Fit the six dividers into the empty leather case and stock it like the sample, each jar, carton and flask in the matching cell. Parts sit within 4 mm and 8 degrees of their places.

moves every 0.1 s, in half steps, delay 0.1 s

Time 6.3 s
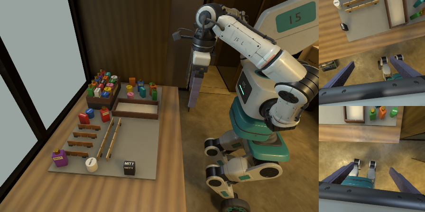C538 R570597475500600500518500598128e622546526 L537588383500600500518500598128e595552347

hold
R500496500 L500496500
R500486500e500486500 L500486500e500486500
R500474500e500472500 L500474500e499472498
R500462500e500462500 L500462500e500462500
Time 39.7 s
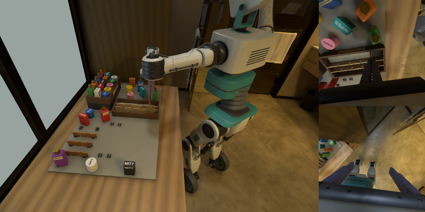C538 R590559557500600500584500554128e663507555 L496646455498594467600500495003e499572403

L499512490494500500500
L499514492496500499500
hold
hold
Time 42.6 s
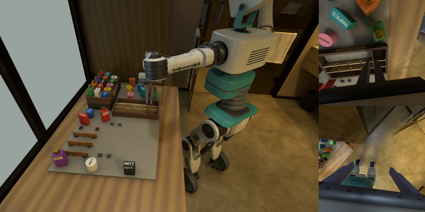C538 R590559557500600500584500554128e663507555 L495651452499596471600500499013e503570398

L420498427513446502500
L418502425512444504504
L416504426511444507500
L414504427509444507500
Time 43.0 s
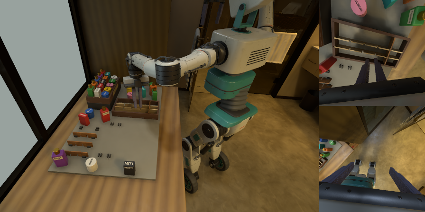C538 R590559557500600500584500554128e663507555 L476649435509598483591499542017e514567386

L414504427510444509500e513508489
L414504427510444509500
L413504425508444510500
L413502425507444512504
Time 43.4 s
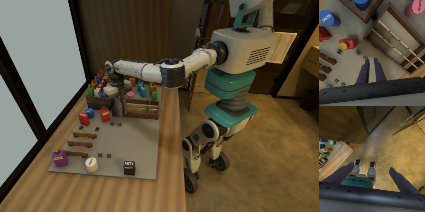C538 R590559557500600500584500554128e663507555 L459650420509599493568499573017e516569385

L412502427505444513500
L412504425503444514500
L413504429503448514500
L422506437500452513500
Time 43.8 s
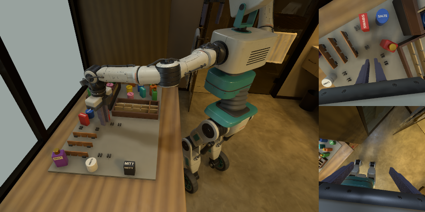C538 R590559557500600500584500554128e663507555 L438651401500600501526499596021e510570391

L447512458499468509500
L471516479498484505500
L487512494
hold
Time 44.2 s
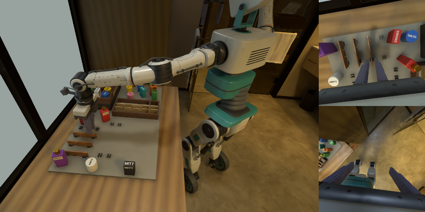C538 R590559557500600500584500554128e663507555 L428653393495600501506500600021e505572396

hold
L500500500500500500500
hold
hold
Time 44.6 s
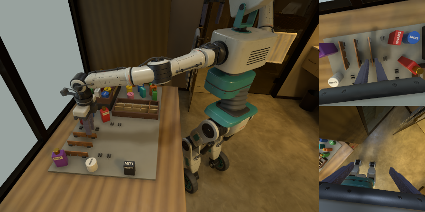C538 R590559557500600500584500554128e663507555 L428653393495600500506500600021e505572396

L501518502
L501534504
L501534502
L500526500
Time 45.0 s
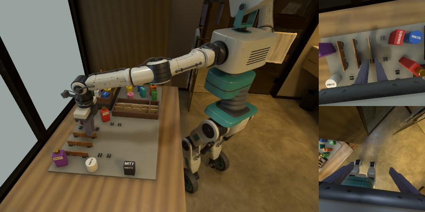C538 R590559557500600500584500554128e663507555 L428658393495600500506500600021e504572397

L500514500
hold
hold
L500500500500500500479
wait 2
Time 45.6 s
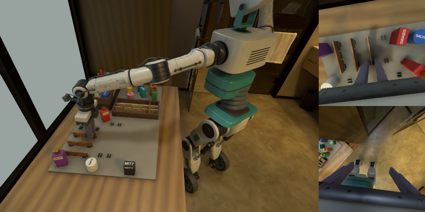C538 R590559557500600500584500554128e663507555 L428661393495600500506500600021e503572397

hold
hold
hold
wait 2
L508476510500492500500e517502481
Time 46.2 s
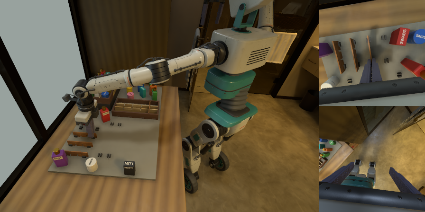C538 R590559557500600500584500554128e663507555 L428661393495600500506500600003e503572397

L521454524500482500500
L543452555503466501500
L562462573501450502500
L572474582501442502500
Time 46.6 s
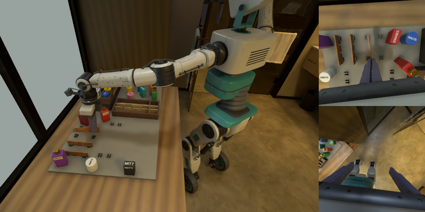C538 R590559557500600500584500554128e663508555 L433654399494600499492500600003e510571391

L577478589501438502500
L580478592501436502500e524490483
L582480592500436500500e512498492
L582488592502434499500e500500500
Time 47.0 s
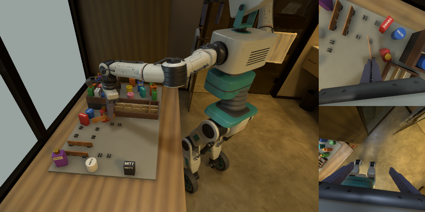C538 R590559557500600500584500554128e663508555 L449648418492600495448500586003e518567384

L582494592500434500500e488500508
L583498594500434500500
L583500594500434500500
L581502590497436499500
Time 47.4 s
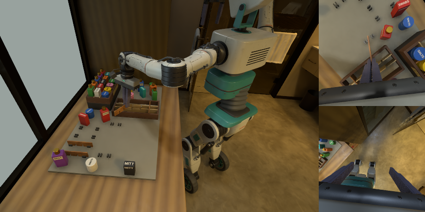C538 R590559557500600500584500554128e663507555 L467646438494599491414499550003e516567385

L577502585497440499500
L556510563499456498500
L532516535502474499500
L514514514502488499500
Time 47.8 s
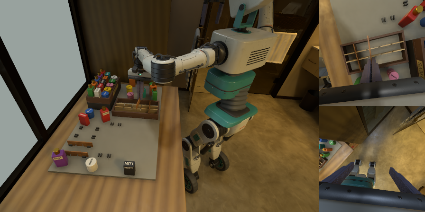C538 R590559557500600500584500554128e663507555 L483647456499599488400500509003e506569394

hold
hold
hold
L497506499
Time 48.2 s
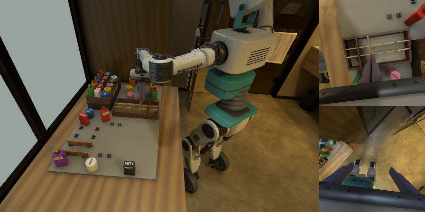C538 R590559557500600500584500554128e663507555 L484649457499599488400500506003e506569394

L497512497
L499514498
L500512500
L500512500
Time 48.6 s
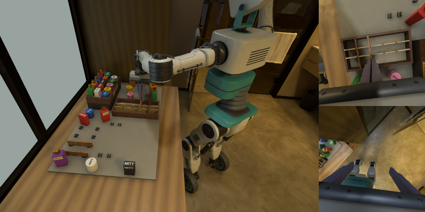C538 R590559557500600500584500554128e663507555 L484651457499599488400500506003e506569394

L500512500504500499500
L500512500506500500500
L500514500509500501500
L500516500509500501500e512504487
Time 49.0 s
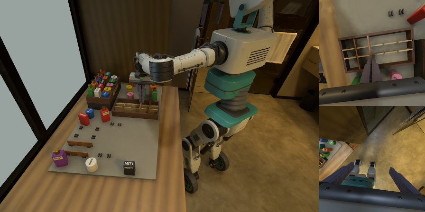C538 R590559557500600500584500554128e663507555 L484654457499600492400500506003e507568393

L499518498506500500500
L500520500
L500520500
hold
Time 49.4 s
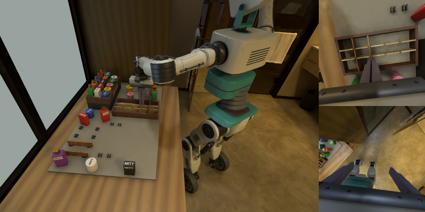C538 R590559557500600500584500554128e663507555 L484658457499600495400500506003e508569392

L500502500
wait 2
L500504500
L500506500
L500508500
hold
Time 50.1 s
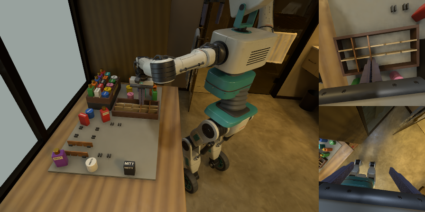C538 R590559557500600500584500554128e663507555 L484659457499600495400499506003e508569392

hold
L500508500500500500510
hold
hold
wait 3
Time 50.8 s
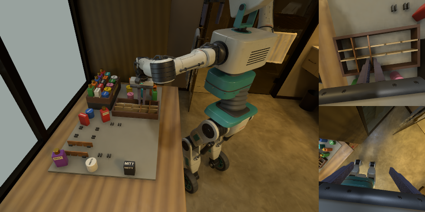C538 R590559557500600500584500554128e663507555 L484660457499600495400499506013e508569393

hold
hold
hold
hold
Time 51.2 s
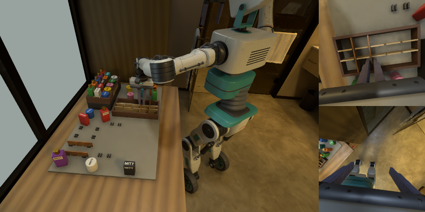C538 R590559557500600500584500554128e663507555 L484660457499600495400499506013e508569393

hold
hold
hold
hold
L500470500
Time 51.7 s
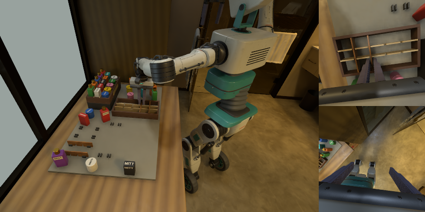C538 R590559557500600500584500554128e663507555 L484660457499600495400499506013e508569392

L495440493500504500500
L477438466500520500500
L454452436497536499503
L437476414496550499500e538496469
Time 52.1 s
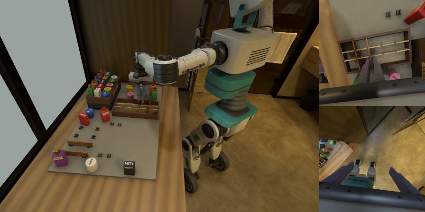C538 R590559557500600500584500554128e663507555 L480649452498600495401499516013e514567387

L429498402496558501500e539496471
L425506397496560501500e530494478
L426506395494560502500e526496482
L425508397495560504500
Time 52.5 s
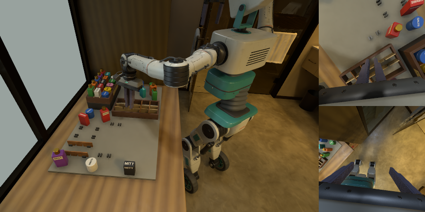C538 R590559557500600500584500554128e663507555 L465647430496600494417500555016e521566382

L425508397496560506503
L425506397496560506500
L424506400497560503500
L424506400497562503500e484516510
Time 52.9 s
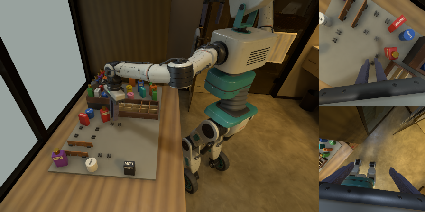C538 R590559557500600500584500554128e663507555 L450649410491599495444499583019e522566381

Re500500500 L422506402498560505503e478524514
L428506407498558507500
L434508416498554507500
L451514439498538505500
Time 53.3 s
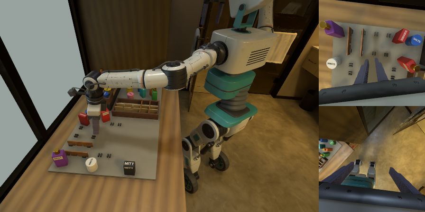C538 R590559557500600500584500554128e663507555 L434650388487599499486499599022e517570385

L470518468497522503500
L487514488
L496506495498502501500
hold
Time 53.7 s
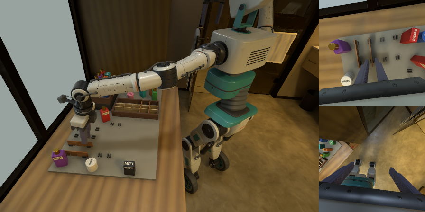C538 R590559557500600500584500554128e663507555 L427653379485599501506500600022e510573390

L499500503
L501502502
L509514501
L518528502
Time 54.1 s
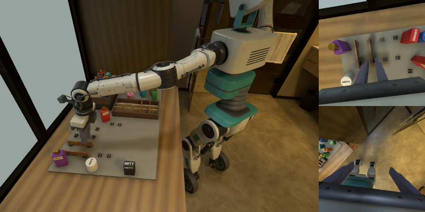C538 R590559557500600500584500554128e663507555 L427654379485599501506500600022e511573390

L514532503
L504528501
L500516500
L500506500
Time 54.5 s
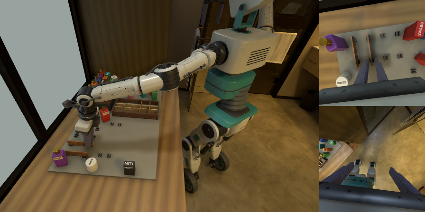C538 R590559557500600500584500554128e663507555 L429660380485599501506500600022e511574389

hold
L500500500500502500478
hold
L500500500500500500500
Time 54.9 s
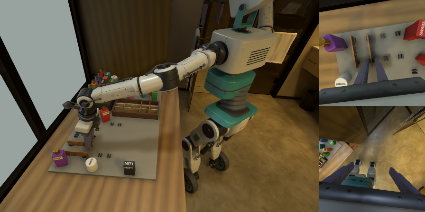C538 R590559557500600500584500554128e663507555 L429660380485599501506500600022e511574389

hold
hold
hold
hold
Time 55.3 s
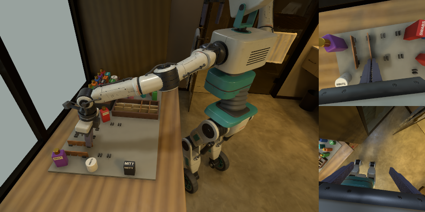C538 R590559557500600500584500554128e663507555 L429660380485599501506500600003e511574389

hold
L506478511500494500500
L513458523500486500500
L525456559503472501500
L543462584501454504500
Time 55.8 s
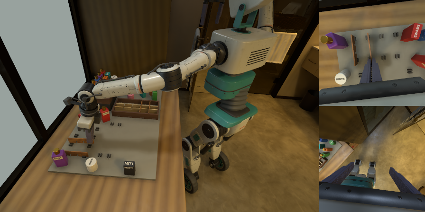C538 R589559557500600500584500554128e663507555 L431655383485599499498500600003e514572387

L551474594501446502500e534476477
L550482597503444501500e517484489
L550484597501442502500e504488499
L552484596500442500500
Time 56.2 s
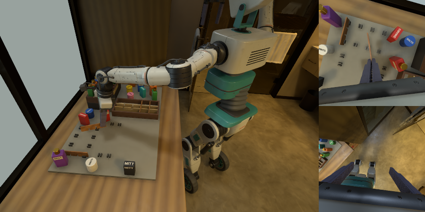C538 R590559557500600500584500554128e663508555 L443649406484598491454500589003e521566382

L552484598500442500500
L554488597500442500500
L552492598500442500500
L552494598498442501500
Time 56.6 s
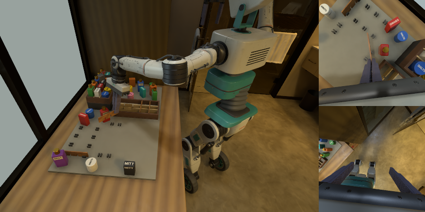C538 R590559557500600500584500554128e663508555 L455646428488598485421500561003e515565386

L554496597498442501500
L554500597498442501500
L551502594500444500500
L546504586500450500500
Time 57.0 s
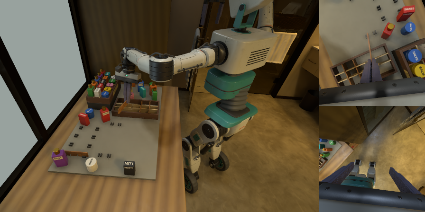C538 R590559557500600500584500554128e663508555 L466646447494598479404500527003e506568394

L531510557500466500500
L516516528500484500500
L505512509500494500500
hold
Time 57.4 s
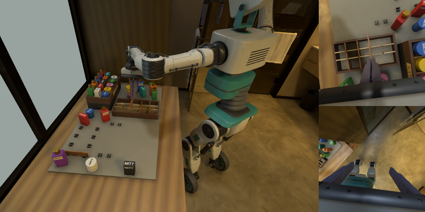C538 R590559557500600500584500554128e663508555 L472648458498598478400500506003e499571403

hold
L500500500
L501500502
L501502510
L504502518
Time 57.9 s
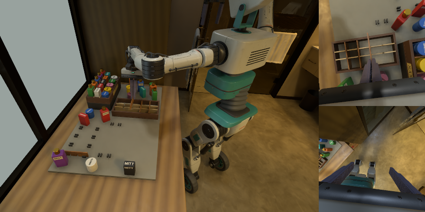C538 R590559557500600500584500554128e663508555 L472648458499598478400500506003e499571403

hold
L501500504
hold
hold
L498506501502500499500
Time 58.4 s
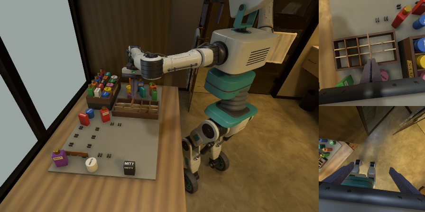C538 R590559557500600500584500554128e663508555 L472648460498598478400500506003e498572405

L496512499
L497514499
L500514500
L500512500
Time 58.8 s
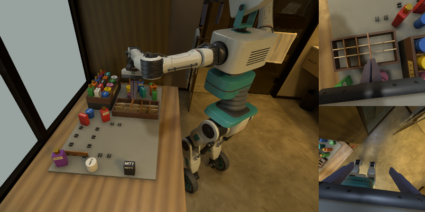C538 R590559557500600500584500554128e663508555 L472651460499598479400500506003e498572405

L500510500504500501500
L500510500506500500500
L500512500508500499500
L499516498508500499500
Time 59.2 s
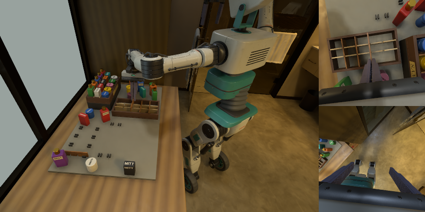C538 R590559557500600500584500554128e663508555 L472653460499598482400500506003e499571403

L499520498506500500500
L500520500
L500518500
L500512500
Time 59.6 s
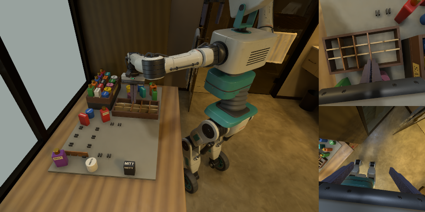C538 R590559557500600500584500554128e663508555 L472658460499599486400500506003e499571403

hold
hold
L500502500502500499510
hold
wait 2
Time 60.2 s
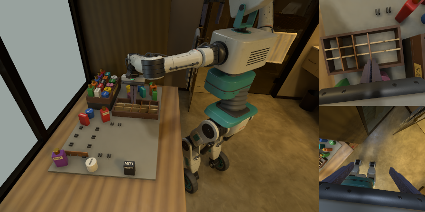C538 R590559557500600500584500554128e663508555 L471658460499599485400500506003e499571403

hold
hold
hold
hold
L499472496
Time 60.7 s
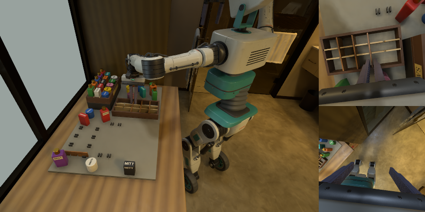C538 R590559557500600500584500554128e663508555 L472659460499599486400500506013e499571403

L495448487500506500500
L479452454498522501500e527490463
L460470419496538501503e540490452
L451488399496546501500e548484449
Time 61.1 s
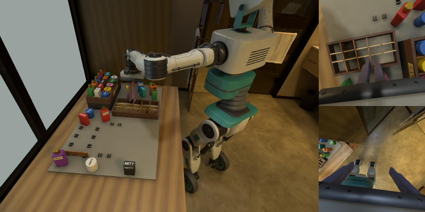C538 R590559557500600500584500554128e663508555 L469651455498599485401500513013e502569398

L449500393496550501500e549482453
L449502393496552501500e548486457
L449502393496552501504
L448502396496552501500
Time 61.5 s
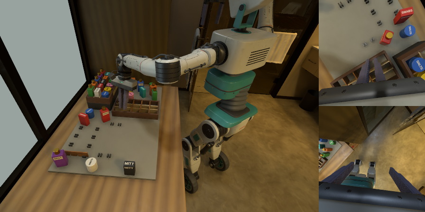C538 R590559557500600500584500554128e663508555 L458649432491599485412500548016e513566388

L449502395497552503500
L449500395497552503500
L449502393497552503503e524502485
L449502395497552503500e519514487
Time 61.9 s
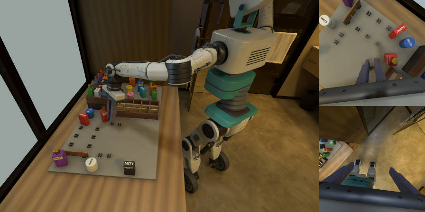C538 R590559557500600500584500554128e663508555 L447650409485598488438499578017e521564382

L449502395498550505500
L450502397498550505500
L451502399497552503500
L452502407497548503500
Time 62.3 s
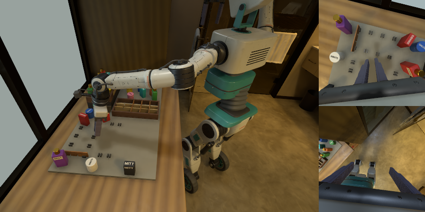C538 R590559557500600500584500554128e663507555 L434650383478597496476499597020e521569381

L458504417498542505500
L469508439499532503500
L482514466499520503500
L490514489
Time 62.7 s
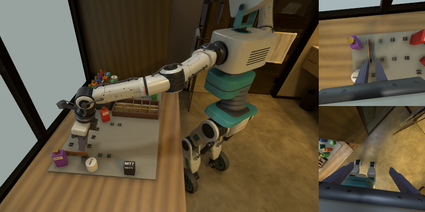C538 R590559557500600500584500554128e663507555 L427651367476597502502499600020e515574386

L497506497498502501500
hold
L500500500
hold
L500512500
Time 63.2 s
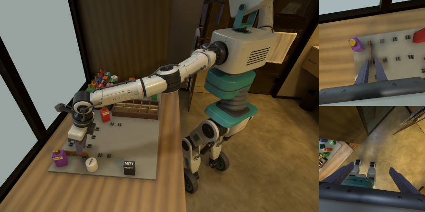C538 R590559557500600500584500554128e663507555 L426653366475597502506499600020e513575388

L501528502497502499500
L499534503
L498528501
L500516500
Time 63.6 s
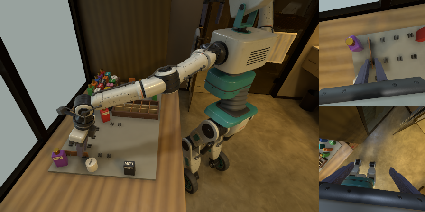C538 R590559557500600500584500554128e663507555 L426658366476597501507501600020e512577388

L500506500
hold
L500500500500500500480
hold
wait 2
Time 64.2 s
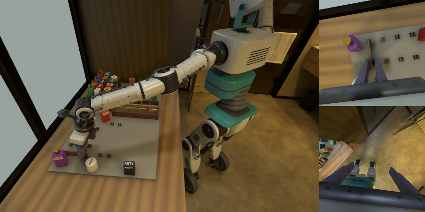C538 R590559557500600500584500554128e663507555 L426660366476597501507501600020e512578389

hold
hold
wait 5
L502502499
hold
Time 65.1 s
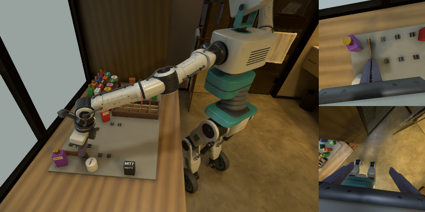C538 R590559557500600500584500554128e663507555 L426660366476597501507501600003e512578389

hold
L503478508502494499500
L507458521502488499500
L516454550501478502500
